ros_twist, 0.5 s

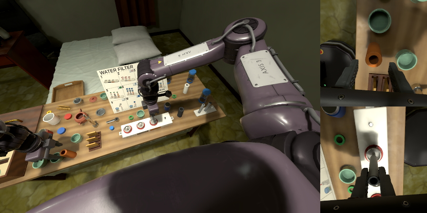R 433 -77 934, 0 -1 -100, -100 0 0, 17. L 386 423 901, -1 0 -100, 100 0 -1, 53. Base. Camera 122 -19 1484, 51 -17 -84, -31 -95 0

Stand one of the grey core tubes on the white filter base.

right_twist: {linear: {x: -0.002, y: 0.000, z: -0.056}, angular: {x: 0.01, y: 0.00, z: 0.00}}
right_gripper: {position: 0.011}
left_twist: {linear: {x: 0.000, y: 0.000, z: 0.000}, angular: {x: 0.00, y: 0.00, z: 0.00}}
left_gripper: {position: 0.053}
cmd_vel: {linear: {x: 0.000, y: 0.000}, angular: {z: 0.000}}
